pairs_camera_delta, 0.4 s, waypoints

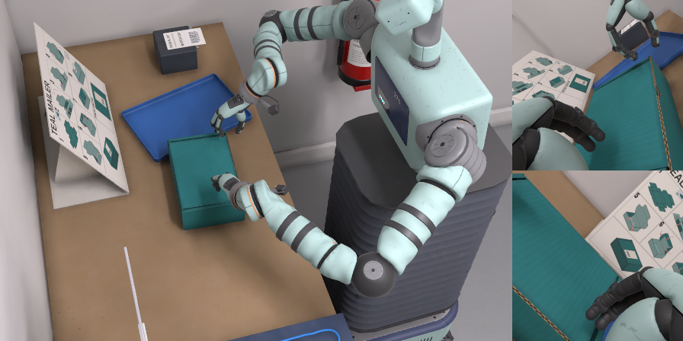R -69 -102 1907, -5 65 76, -98 12 -17, 29, tips 13 18 105, 18 60 106, 4 60 106. L -64 60 1765, -9 41 91, 64 72 -27, 49, tips 12 -9 105, 18 -70 105, 3 -70 105. Base. Camera 2307, 2 -64 -77

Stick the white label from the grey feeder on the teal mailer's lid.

R: position x=-14 y=-69 z=+66 rotation rx=-1.4 ry=-4.5 rz=+3.6 grip=-14 thumb thumb_x=+0 thumb_y=+11 thumb_z=-3 index index_x=+0 index_y=-8 index_z=-2 middle middle_x=+0 middle_y=-4 middle_z=-2 | L: position x=-35 y=-16 z=+0 rotation rx=-9.3 ry=-3.9 rz=-11.0 grip=+1 thumb thumb_x=+0 thumb_y=+1 thumb_z=+0 index index_x=+0 index_y=-1 index_z=+0 middle middle_x=+0 middle_y=+1 middle_z=+1 | base forward=+0 left=+0 turn_left=+0.0
